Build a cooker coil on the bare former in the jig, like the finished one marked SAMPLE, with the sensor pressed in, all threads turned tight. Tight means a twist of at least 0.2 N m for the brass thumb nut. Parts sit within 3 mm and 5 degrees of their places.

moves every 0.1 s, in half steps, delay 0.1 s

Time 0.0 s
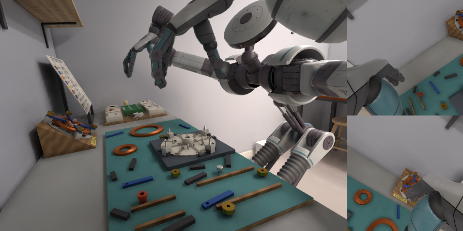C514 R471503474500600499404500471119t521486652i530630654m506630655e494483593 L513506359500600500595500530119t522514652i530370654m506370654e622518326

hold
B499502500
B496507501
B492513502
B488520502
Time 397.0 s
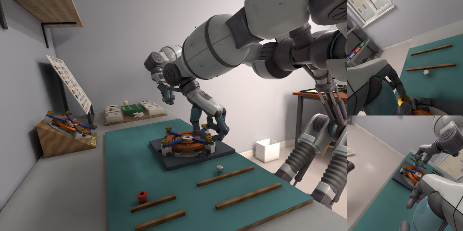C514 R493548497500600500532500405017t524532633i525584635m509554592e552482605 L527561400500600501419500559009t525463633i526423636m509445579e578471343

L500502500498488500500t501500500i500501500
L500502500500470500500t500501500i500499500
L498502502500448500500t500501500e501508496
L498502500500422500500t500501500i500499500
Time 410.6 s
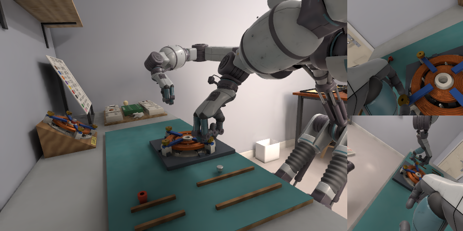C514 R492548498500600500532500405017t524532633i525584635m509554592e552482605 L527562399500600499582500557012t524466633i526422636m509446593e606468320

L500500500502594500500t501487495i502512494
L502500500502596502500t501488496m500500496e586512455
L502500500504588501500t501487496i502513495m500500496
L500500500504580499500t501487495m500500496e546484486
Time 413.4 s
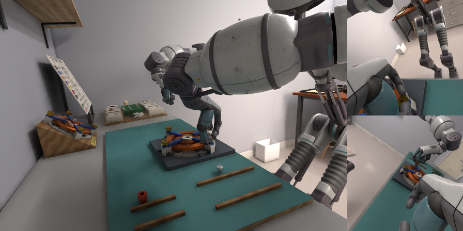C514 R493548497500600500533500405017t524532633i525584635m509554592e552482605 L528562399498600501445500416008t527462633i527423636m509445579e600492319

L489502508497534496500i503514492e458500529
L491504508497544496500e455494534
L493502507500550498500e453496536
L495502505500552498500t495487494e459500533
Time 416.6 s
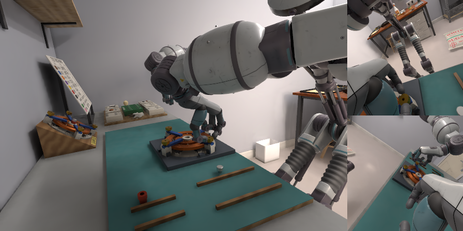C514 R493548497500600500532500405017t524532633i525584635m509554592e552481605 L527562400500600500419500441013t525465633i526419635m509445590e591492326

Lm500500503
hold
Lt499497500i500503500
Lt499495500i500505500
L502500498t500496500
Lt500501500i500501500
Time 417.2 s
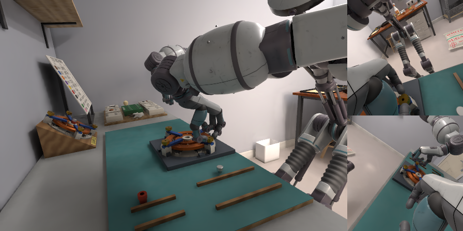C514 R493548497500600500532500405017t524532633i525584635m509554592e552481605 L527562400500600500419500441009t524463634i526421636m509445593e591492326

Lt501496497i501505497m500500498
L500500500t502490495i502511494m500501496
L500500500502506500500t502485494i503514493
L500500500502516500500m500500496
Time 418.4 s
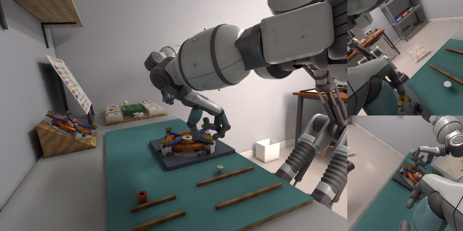C514 R493548497500600500533500405017t524532633i525584635m509554592e552482605 L527562400500600501400500502007t528462633i526422635m509446580e581486335

L500502502498526500500m500498499e488456522
hold
hold
hold
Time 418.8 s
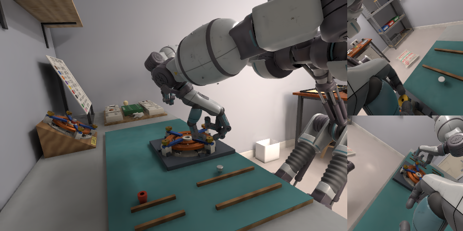C514 R493548498500600500532500405017t524532633i525584635m509554592e552481605 L527561400500600500401500513008t530462633i526422635m509444579e580480338

Lt494485493i503516492
Lt497492497i502508497
Lt501500500i500501500
Lt500501500i500499500
hold
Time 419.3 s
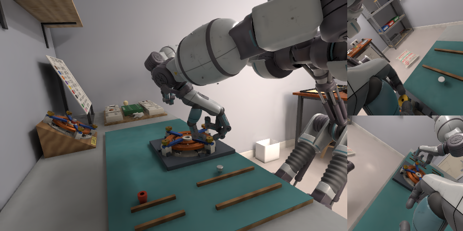C514 R493548498500600500532500405017t524532633i525584635m509554592e552481605 L527562400500600500401500514009t530462633i526422635m509444579e580480338

Lt500502500i500498500
Lt500502500
Lt500507502i499494500m500500501
Lt497505500i499494500m500501506
Lt496503500i499496500m500502509
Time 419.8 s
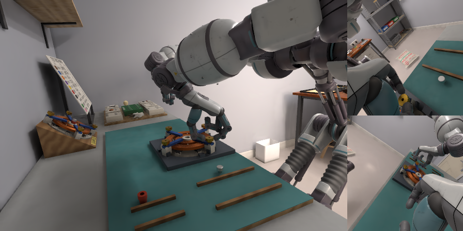C514 R493548498500600500532500405017t524532633i525584635m509554592e552481605 L527562400500600500401500514017t529468634i525416636m509444581e580480338

Lt496500499m500502509
Lt497500500m500500507
Lm500500505
L500490500
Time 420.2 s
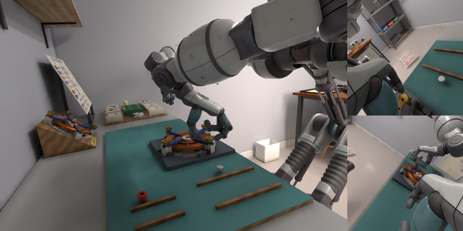C514 R493548497500600500532500405017t524532633i525584635m509554592e552481605 L527562400500600500401500514017t525468634i525415636m509446591e580480338

L500472500
L486468486500488500500
L459478458500468500500e505496495
L439492437502450500500e509502490
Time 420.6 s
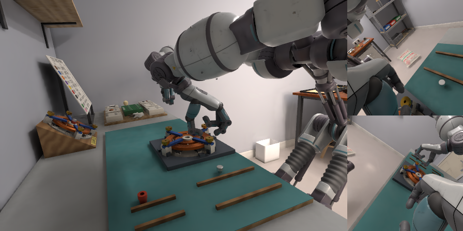C514 R493548498500600500532500405017t524532633i525584635m509554592e552482605 L524556397500600500400500504017t525468634i525415636m509446592e581479337

L432500430502438500500e508512488
L434502434500430500500e508520487
L439502439498428500500e510520486
L444498442498428502500e512512484
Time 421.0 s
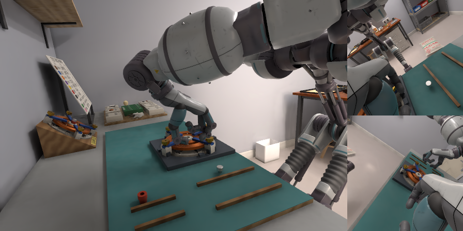C514 R493548497500600500532500405017t524532633i525584635m509554592e552481605 L510556383501600500410501457017t525468634i525415636m509446592e582482335

L446500446500428502500e513510484
L446500446500426502500e515512481
L446500446500426502500e521512478
L446502444500426502500e525508478
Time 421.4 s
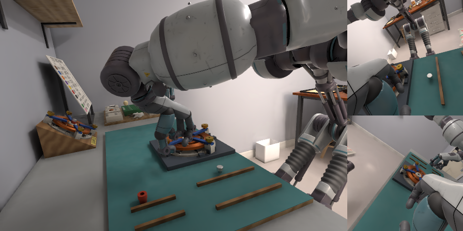C514 R493548498500600500532500405017t524532633i525584635m509554592e552481605 L498556372502600500444501417017t525468634i525415636m509446592e585485332

L444500444498426502500
L442500443498426502500
L441500441501428504500e521504480
L437500439501432504500e514512486
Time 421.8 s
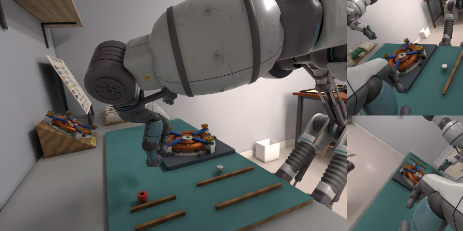C514 R493548498500600500532500405017t524532633i525584635m509554592e552481605 L486557360502600500493500400017t525468634i525415636m509446592e588486329

L435498438498436502500e511522490
L444502442498448502500e501520496
L456502455499464504500e498506500
L471498474499480504500
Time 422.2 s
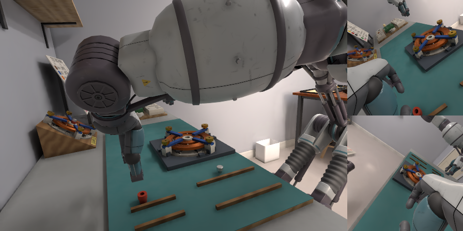C514 R492547497500600500532500405017t524532633i525584635m509554592e553482605 L475556348501600501531500405017t525468634i525415636m509446592e588489329

L488502490
hold
hold
hold
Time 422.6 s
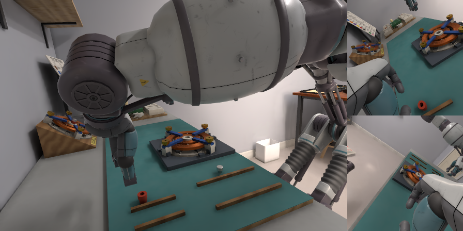C514 R493548498500600500532500405017t524532633i525584635m509554592e552482605 L473557347500600500534500406017t525468634i525415636m509446592e587490329

hold
L509514505
L517530507
L523552506
L525564506
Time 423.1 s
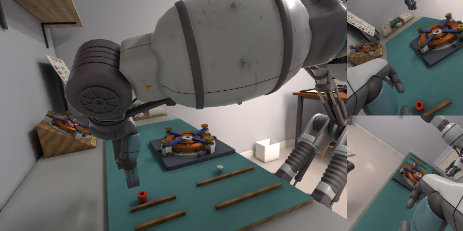C514 R493548498500600500532500405017t524532633i525584635m509554592e552482605 L475561348500600500534500406017t525468634i525415636m509446592e590492326

L519564505e514522488
L507548503
L498532502
L500524502
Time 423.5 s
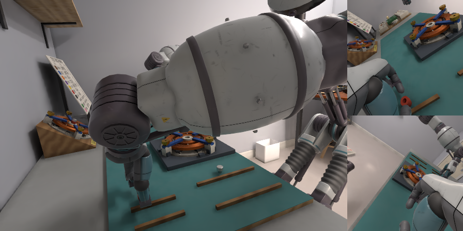C514 R493548497500600500532500405017t524532633i525584635m509554592e552482605 L478572349500600500534500406017t525468634i525415636m509446592e591496325

L500512500
hold
hold
hold
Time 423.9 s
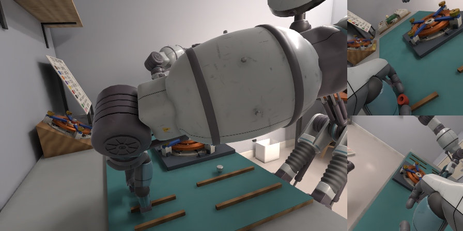C514 R493548498500600500532500405017t524532633i525584635m509554592e552482605 L478574349500600500534500406017t524468633i525415636m509446592e591497325

L498498500t499499500i500502500
L496494503t500495500i501505500
L496494503i501505500
Li501505500
Li501505500
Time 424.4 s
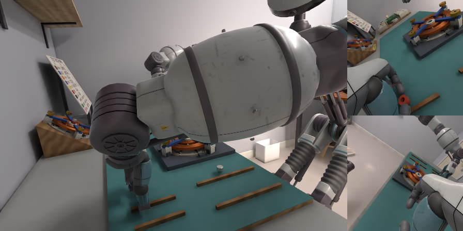C514 R493548497500600500532500405017t524532633i525584635m509554592e552482605 L478573349500600500534500406011t524464633i526420636m509446592e591497325

Li501505500
Lt499499500i500505500
Lt500501499i500501499
Lt500499498i500502498m500500499
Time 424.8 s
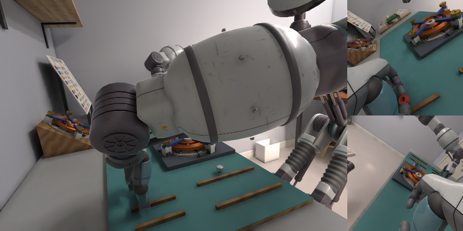C514 R493548497500600500532500405017t524532633i525584635m509554592e552482605 L478573349500600500534500406008t524463634i527425636m509446592e591497325

L500496500t501496498i501504498m500501496
L500478500t501495498i501505498
L503454504t501494499i501505498m500500496e506470497
L510422523500506500500t501494499i501505498m500500496e512452496
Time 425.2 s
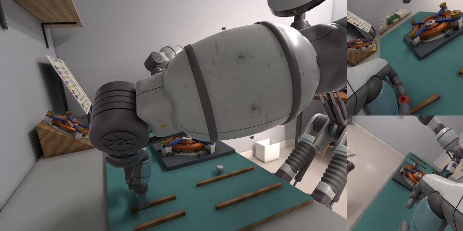C514 R493548497500600500532500405017t524532633i525584635m509554592e552482605 L478571349500600500534500406006t524463632i527426635m509447589e592494325

L520406549500512500500m500500496e517448493
L536420583500516500500t501494498i501506498m500500496e520456488
L548452608500520498500m500500496e520464488
L555476621502522498500e517474493
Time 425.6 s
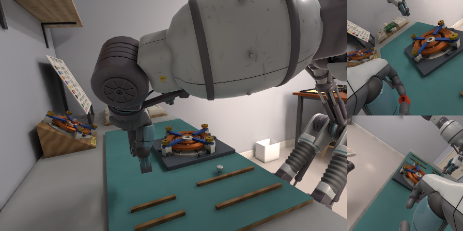C514 R493548498500600500532500405017t524532633i525584635m509554592e552482605 L483554362500600499525499403006t524462633i527426635m509446584e596484323

L556494627502522498500m500500497e504484499
L556500629502522500500e498490502
L556502631502524500500m500499498e493490507
L558502630502522500500e486488512
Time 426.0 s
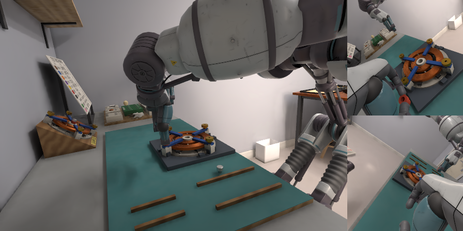C514 R493548497500600500532500405017t524532633i525584635m509554592e552481605 L495552387499600499510499400006t524462633i527426635m509446580e596481323

L556500627502520498500e481488517
L551502613502516498500m500498499e481490517
L540502597502512500500e481492517
L527500564502508500500e486496512
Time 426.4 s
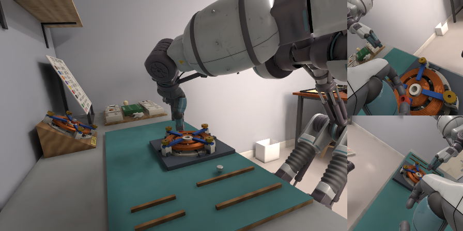C514 R493548498500600500532500405017t524532633i525584635m509554592e552482605 L506552412500600499496499400006t524462633i527426635m509445579e592478327

L516502536e489504508
L506500513e496500503
hold
L500502500502500500500
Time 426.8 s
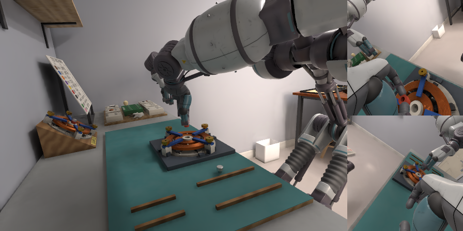C514 R493547497500600500533500405017t524532633i525584635m509554592e552481605 L509552419500600499494499400007t524462633i527426635m509444579e591477328

hold
hold
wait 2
L498500500
hold
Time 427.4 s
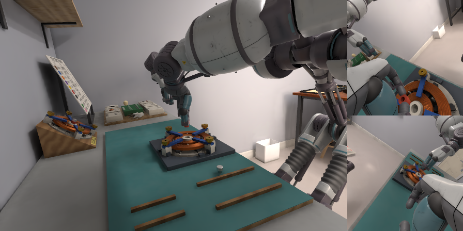C514 R493548497500600500532500405017t524532633i525584635m509554592e552481605 L509552419500600500494500400007t524462633i527426635m509444579e591478328

hold
hold
L500520500502498500500
L500540498506498499500
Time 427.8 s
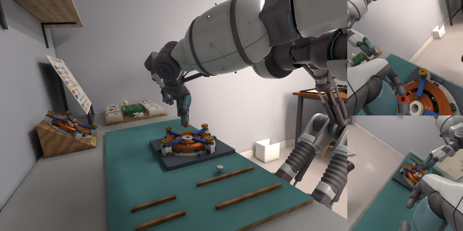C514 R493548498500600500532500405017t524532633i525584635m509554592e552481605 L509554419500600500494500400007t524462633i527426635m509444579e591479328

L499550496506498499500e499534494
L500542498e499520496
L500530500e500516498
L500518502e502508498
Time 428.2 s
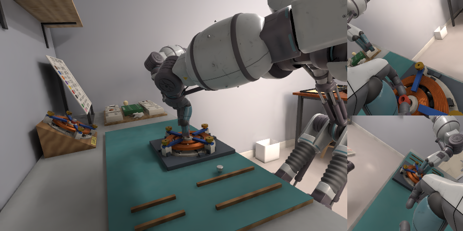C514 R493548497500600500532500405017t524532633i525584635m509554592e552482605 L509563419501600503495503400007t524462633i527426635m509444579e591484327

L500508500e502506498
L502504500502500500500e500498500
Le500500500
hold
